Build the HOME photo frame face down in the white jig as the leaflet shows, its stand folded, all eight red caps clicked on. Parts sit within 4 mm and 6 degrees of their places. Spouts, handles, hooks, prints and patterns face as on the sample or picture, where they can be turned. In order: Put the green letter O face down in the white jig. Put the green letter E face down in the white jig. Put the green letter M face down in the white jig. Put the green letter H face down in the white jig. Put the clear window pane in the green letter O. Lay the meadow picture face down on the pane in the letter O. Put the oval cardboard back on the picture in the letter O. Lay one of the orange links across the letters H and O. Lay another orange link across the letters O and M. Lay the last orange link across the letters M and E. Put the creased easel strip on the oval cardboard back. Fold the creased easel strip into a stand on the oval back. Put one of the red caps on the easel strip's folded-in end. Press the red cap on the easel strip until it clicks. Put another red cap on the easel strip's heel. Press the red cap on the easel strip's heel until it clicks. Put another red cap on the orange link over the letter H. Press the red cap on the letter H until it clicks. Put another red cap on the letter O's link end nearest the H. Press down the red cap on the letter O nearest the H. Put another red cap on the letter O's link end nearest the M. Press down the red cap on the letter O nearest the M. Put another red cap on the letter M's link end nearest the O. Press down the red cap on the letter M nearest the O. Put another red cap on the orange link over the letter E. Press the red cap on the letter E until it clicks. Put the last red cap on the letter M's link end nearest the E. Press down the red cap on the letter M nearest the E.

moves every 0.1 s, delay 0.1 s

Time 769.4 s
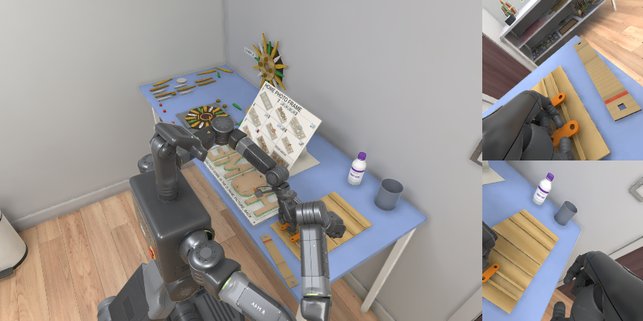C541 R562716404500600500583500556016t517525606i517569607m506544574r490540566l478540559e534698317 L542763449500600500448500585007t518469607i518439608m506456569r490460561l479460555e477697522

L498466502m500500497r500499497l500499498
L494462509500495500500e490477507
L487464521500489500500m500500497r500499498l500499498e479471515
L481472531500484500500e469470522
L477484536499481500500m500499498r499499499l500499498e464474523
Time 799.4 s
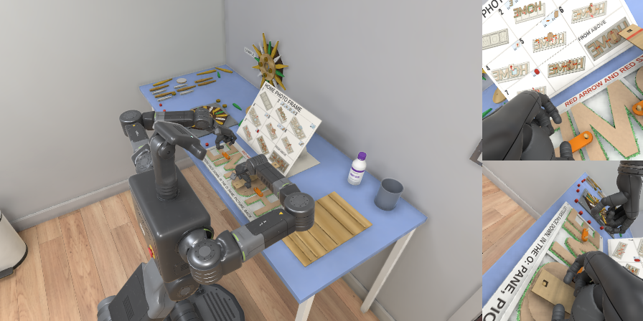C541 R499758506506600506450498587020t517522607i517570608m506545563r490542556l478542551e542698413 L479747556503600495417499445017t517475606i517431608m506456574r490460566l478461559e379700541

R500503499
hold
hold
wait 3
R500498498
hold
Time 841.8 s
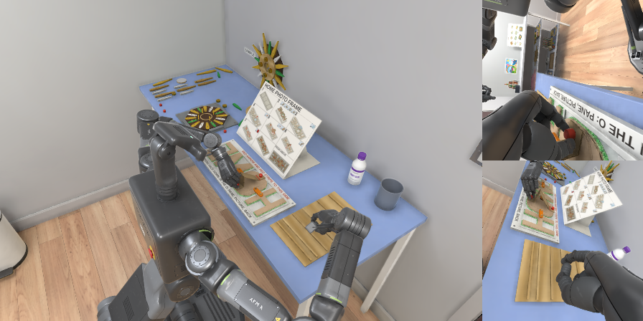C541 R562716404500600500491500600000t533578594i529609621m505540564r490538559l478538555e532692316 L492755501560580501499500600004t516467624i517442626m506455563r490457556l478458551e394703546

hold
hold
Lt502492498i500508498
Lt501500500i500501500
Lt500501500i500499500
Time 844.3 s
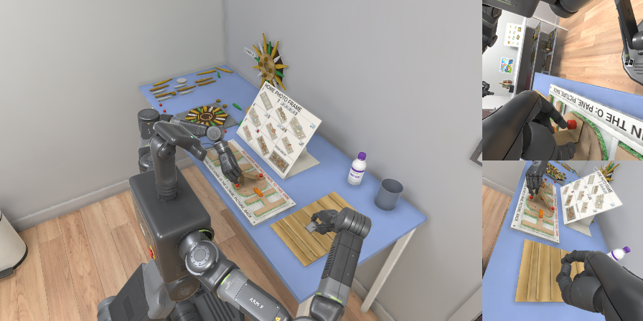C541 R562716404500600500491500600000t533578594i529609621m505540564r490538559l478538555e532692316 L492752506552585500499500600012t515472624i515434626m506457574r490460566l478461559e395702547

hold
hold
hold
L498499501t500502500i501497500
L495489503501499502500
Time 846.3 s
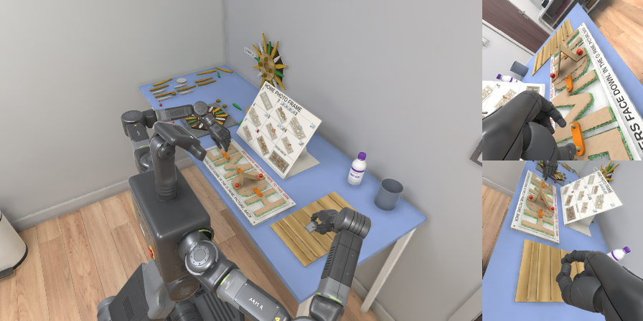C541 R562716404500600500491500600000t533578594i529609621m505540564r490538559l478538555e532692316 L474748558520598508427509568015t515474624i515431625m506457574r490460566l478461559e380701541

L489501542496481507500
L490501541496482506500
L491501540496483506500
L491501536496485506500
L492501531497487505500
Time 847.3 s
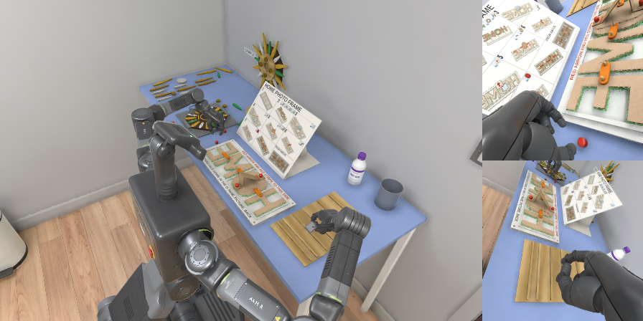C541 R562716404500600500491500600000t533578594i529609621m505540564r490538559l478538555e532692316 L465750591500600499403500525015t515474624i515431625m506457574r490460566l478461559e390701545

hold
hold
L500499499
hold
L500499498
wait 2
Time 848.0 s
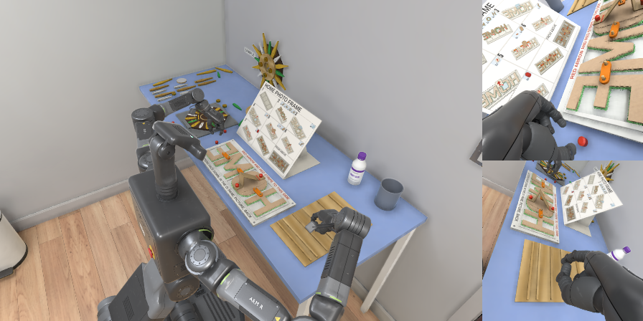C541 R562716404500600500491500600000t533578594i529609621m505540564r490538559l478538555e532692316 L465750591500600499403500525015t515474624i515431625m506457574r490460566l478461559e390701545

hold
L500509500
L500520501
L499526501501500500500
L499525500
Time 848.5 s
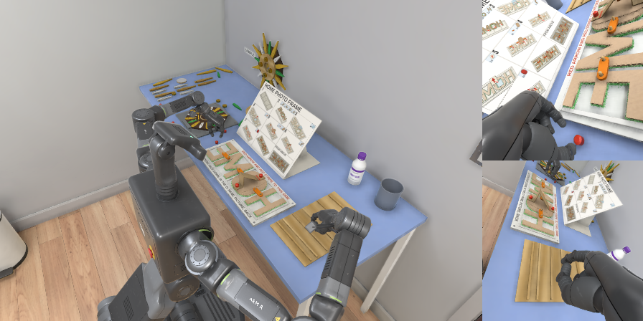C541 R562716404500600500491500600000t533578594i529609621m505540564r490538559l478538555e532692316 L465755591500600499403500525015t515474624i515431625m506457574r490460566l478461559e390701545

L500521499
L500515499
L500507499
L500502499
hold
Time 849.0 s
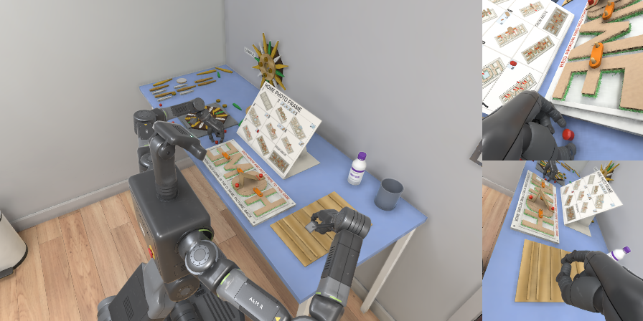C541 R562716404500600500491500600000t533578594i529609621m505540564r490538559l478538555e532692316 L465763591500600500403500525015t515474624i515431625m506457574r490460566l478461559e390703545

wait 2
Lt500495500i500505500
hold
L501499500t500495500i501506500
Lt500496500i501506500
Lt500496500i501505500
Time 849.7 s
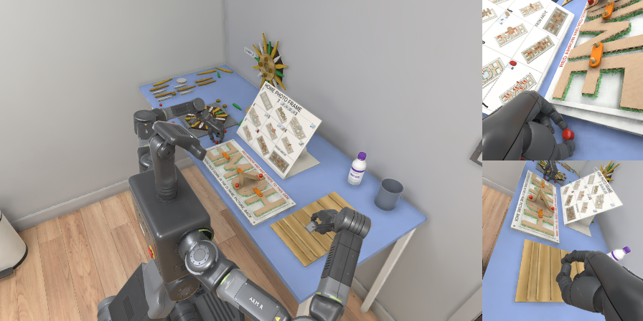C541 R562716404500600500491500600000t533578594i529609621m505540564r490538559l478538555e532692316 L465763591500600500403500525007t515469624i516437626m506457574r490460566l478461559e390703545

Lt500496500i501506500
Lt500497499i500504499
Lt501491497i501510496m500500498r500500498l501500498
Lt501485495i502515494m500500497r500500497
Lt501484494m500500497r500500497l501500497
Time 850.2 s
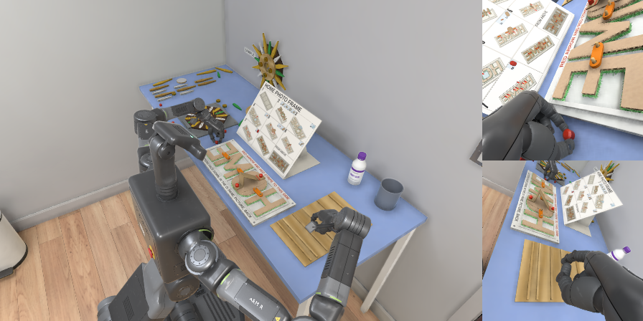C541 R562716404500600500491500600000t533578594i529609621m505540564r490538559l478538555e532692316 L465764591500600500403500525003t515467624i516441625m506457573r490460564l479461558e391703545

Lt501484495i502514495m500500497r500500497
Lm500500497r500500497l501500498
L500494499m500500497r500500497l500500498
L500485499m500500497r500500497l500500498
L500474498
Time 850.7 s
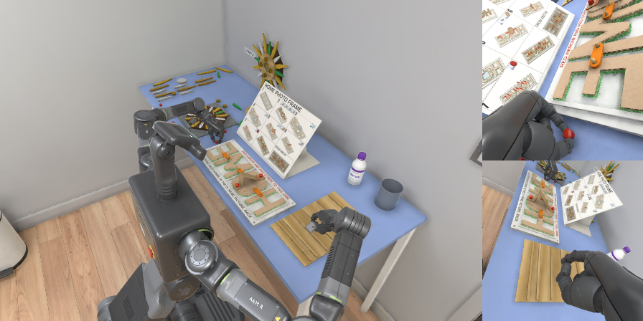C541 R562716404500600500491500600000t533578594i529609621m505540564r490538559l478538555e532692316 L465762591500600500403500525003t515466624i516441625m507456568r490460560l479460555e391703545

L501466497m500500497r500499497l500499498
L506463488500502500500
L514466474500504500500m500500497l500499498
L521475460499506500500
L526486452499507500500m500499498r499499499l500499499
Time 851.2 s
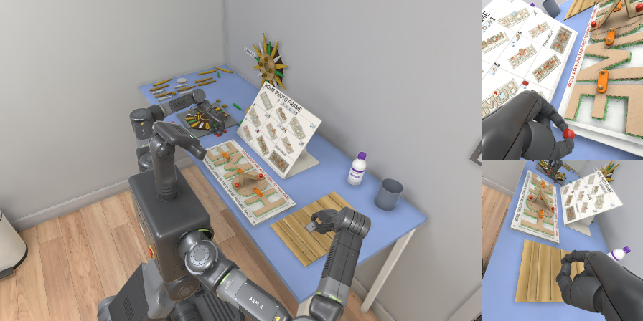C541 R562716404500600500491500600000t533578594i529609621m505540564r490538559l478538555e532692316 L469747585500600500404500528003t515466624i516441625m507456564r490459557l478459552e388701545

L528494448500508500500
L529498446500508500500
L528499446500508500500t502484495r500498500e506497503
L528499447499508500500e509497504
L528499447499508500500e514496505
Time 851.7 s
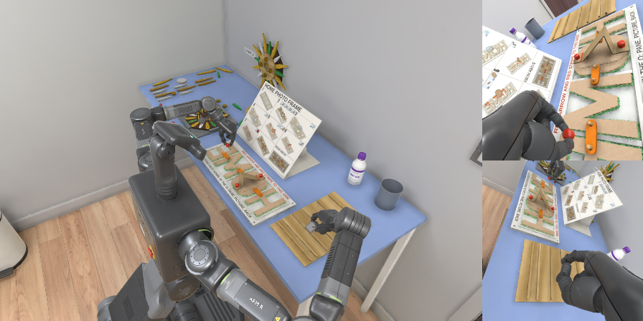C541 R562716404500600500491500600000t533578594i529609621m505540564r490538559l478538555e532692316 L482745558500600501409500541003t515466624i516441625m507455563r490457556l478458551e389700545

L528500447499507500500
L528498447500507499500
L528499447500508499500
L527499447500508500500
L528499447500508500500e535495505
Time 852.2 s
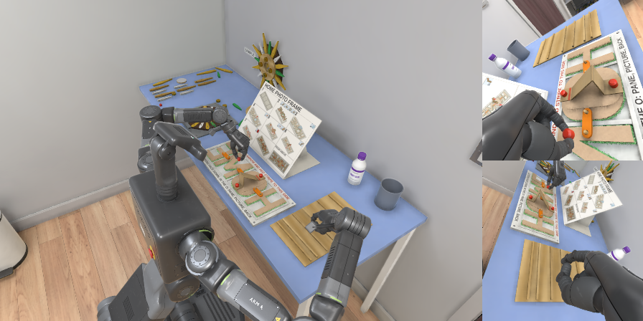C541 R562716404500600500491500600000t533578594i529609621m505540564r490538559l478538555e532692316 L497744532500600500415500553003t515466624i516441625m507455563r490457556l478458551e399699548

L528499447500508500500e539494504
L528499447499508499500e542494502
L526501448499508500500e544496500
L526498451500507499500
L523501454500507500500
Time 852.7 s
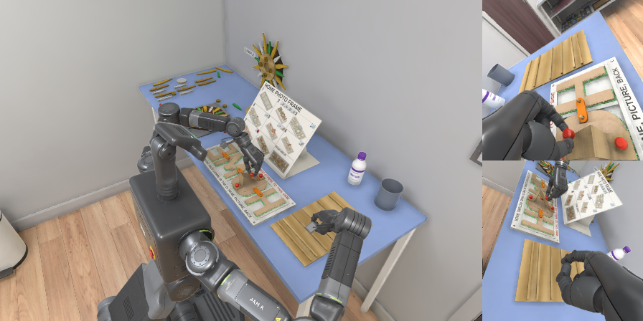C541 R562716404500600500491500600000t533578594i529609621m505540564r490538559l478538555e532692316 L511744506500600500423500564003t515466624i516441625m507455563r490457556l478458551e419696549

L520503459500506500500
L515507470500504499500
L509512482500502499500
L503513491
hold
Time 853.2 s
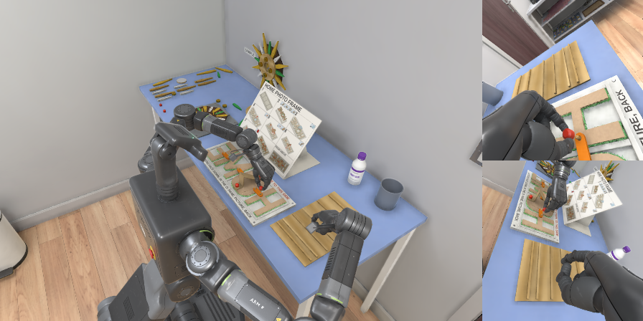C541 R562716404500600500491500600000t533578594i529609621m505540564r490538559l478538555e532692316 L519748490500600501428499570003t515466624i516441625m507455563r490457556l478458551e436697547

hold
R499499500 L499499501
hold
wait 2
L498499501
hold
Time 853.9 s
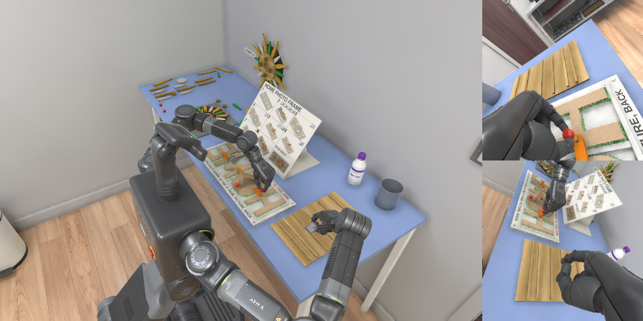C541 R562716404500600500491500600000t533578594i529609621m505540564r490538559l478538555e532692316 L519750489500600500428500569003t515466624i516441625m507455563r490457556l478458551e436698547

L498499501
Le500498500
hold
hold
L499502500502501498500
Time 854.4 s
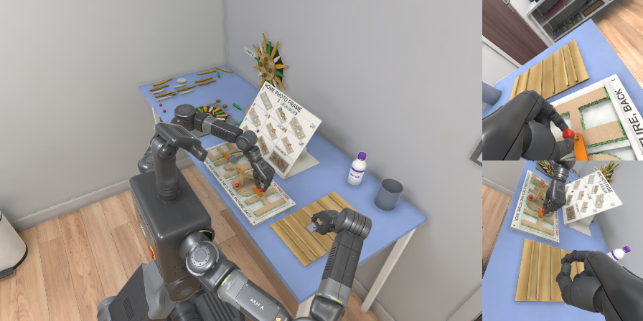C541 R562716404500600500491500600000t533578594i529609621m505540564r490538559l478538555e532692316 L519750490500600500428500569003t515466624i516441625m507455563r490457556l478458551e436697547

L499505500504501496500
L498506500505500495500
L498506500504500495500
L498506499
L499507500501500498500
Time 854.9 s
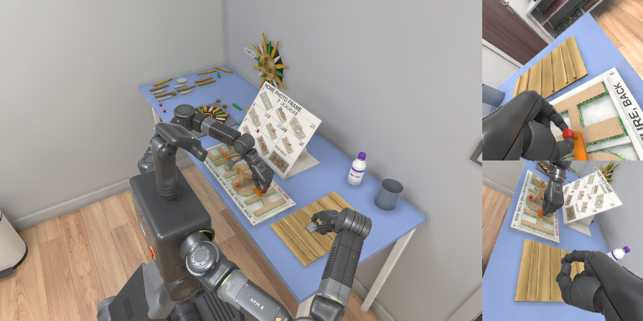C541 R562716404500600500491500600000t533578594i529609621m505540564r490538559l478538555e532692316 L519752490506600506429500570003t515466624i516441625m507455563r490457556l478458551e435698547

L499507500
L499507501
L499504500
hold
Lt502487496i502512496
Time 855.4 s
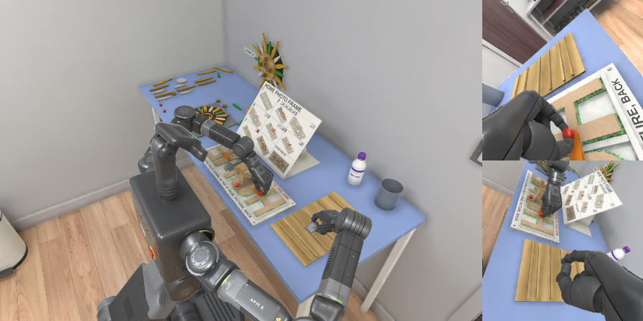C541 R562716404500600500491500600000t533578594i529609621m505540564r490538559l478538555e532692316 L519755490508599507429500570003t515466624i516441625m507455563r490457556l478458551e435699547

Lt502492498i501508498r500500499
Lt502494498i501506498
Lt502493498i501507498r500501500
Lt501496499i501504499
Lt500499500i500501500r500499500
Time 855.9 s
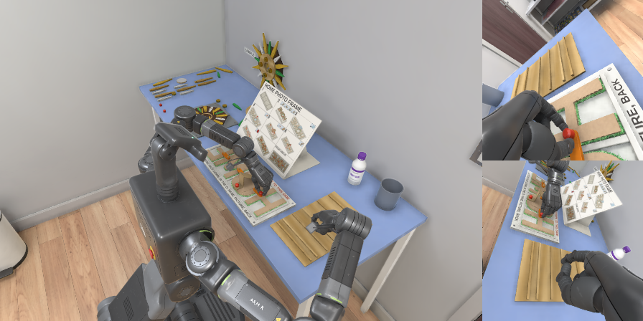C541 R562716404500600500491500600000t533578594i529609621m505540564r490538559l478538555e532692316 L519755489507599507429500570004t516467624i516441625m507455563r490457556l478458551e435699547

Lt500501500i500499500r500499500
Lt500501500i500499500
Lt500502500i500498500
Lt500503500i500497500
Lt500505500i499496500m500501504r500502503l500501503
Lt500505500r500501503
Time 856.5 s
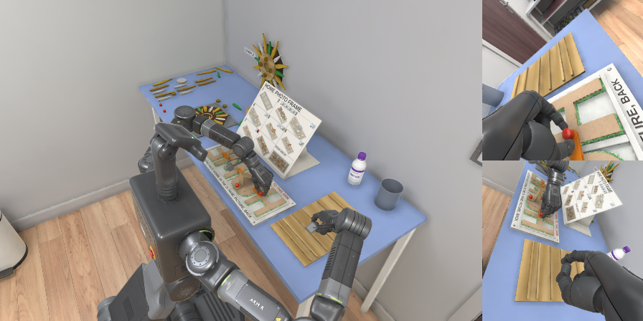C541 R562716404500600500491500600000t533578594i529609621m505540564r490538559l478538555e532692316 L519755489507599507429500570007t515469624i516438626m507455563r490457556l478458551e435699547

Lt500505500m500502505r500502506l501502506
Lm499500506r500501504l501501503
Lr500500504l500500503
L499499501m500499504r500500502l500500502
L499496501t500501501r500500502
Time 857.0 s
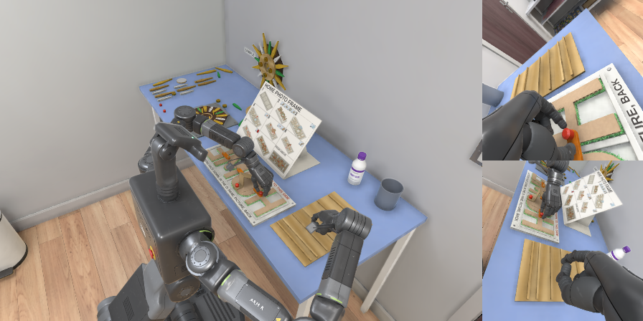C541 R562716404500600500491500600000t533578594i529609621m505540564r490538559l478538555e532692316 L519755489507599507429500570013t515474624i515434626m506457571r490459563l478460557e435699547

L499491501m500500502e499493500
L499488500500500500500t500499500m500500502r500500502l501500501
L499487500t500498500r500501501
L496490504498500502500t500498500r500501501
L491494512494500506500
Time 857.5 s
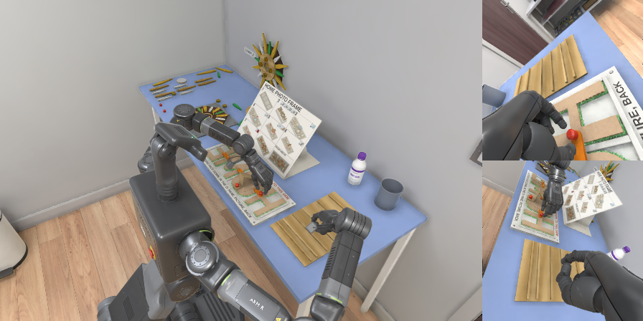C541 R562716404500600500491500600000t533578594i529609621m505540564r490538559l478538555e532692316 L519752490507599507429500570014t515474625i515434626m507457574r490459565l479461559e435697547

L489500514493500507500t500499500
L493503509
L497507503
L499509500
L499511500
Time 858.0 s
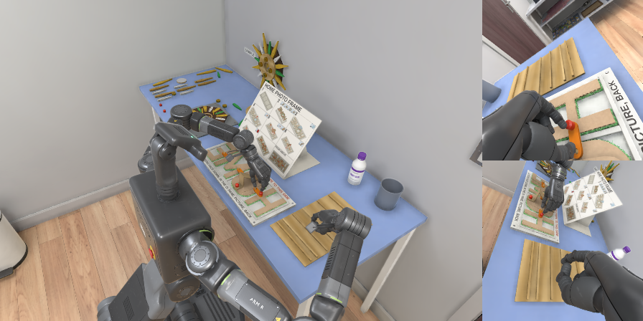C541 R562716404500600500491500600000t533578594i529609621m505540564r490538559l478538555e532692316 L516751493501600500429501570012t515473625i515435626m507457574r490460566l479461559e431698548

L498511501500500501500
hold
Li500496501
hold
L497508501t500502500i500493501
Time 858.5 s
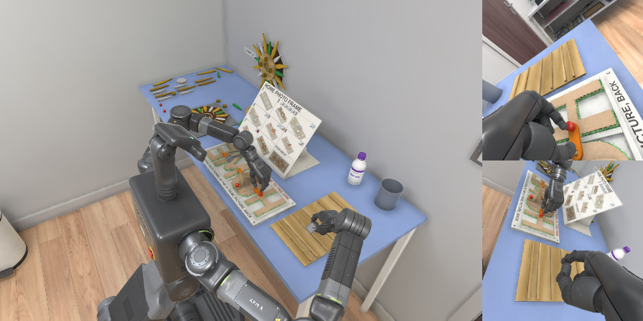C541 R562716404500600500491500600000t533578594i529609621m505540564r490538559l478538555e532692316 L516752493502600499428502570011t515472625i515437625m507457574r490460566l479461559e431699548

L497500501i500492501
L498489501
L499476500i499493501e502488499
L500466499i499500500e501484499
L499463499i500503500e502483498
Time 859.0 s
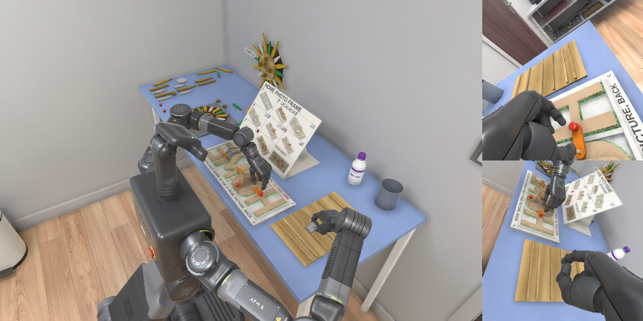C541 R562716404500600500491500600000t533578594i529609621m505540564r490538559l478538555e532692316 L516746494500600499429501570017t515474625i515428626m507456574r490460566l479461559e431697548

L499466500e502486498
L499472500e502488498
L499477500
L499486500
hold
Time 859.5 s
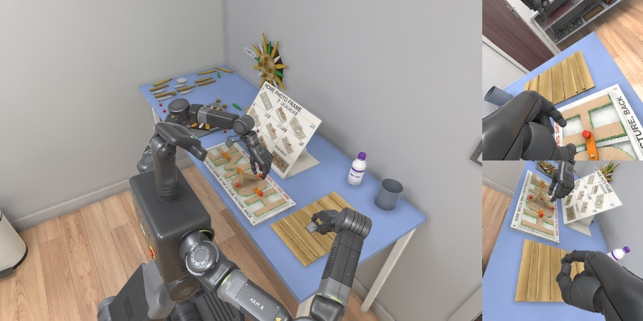C541 R562716404500600500491500600000t533578594i529609621m505540564r490538559l478538555e532692316 L516732493500600500429500570016t515474625i515431626m507456574r490460566l479461559e431690547

hold
hold
B500503500
B500512500
B500525500
B499538499
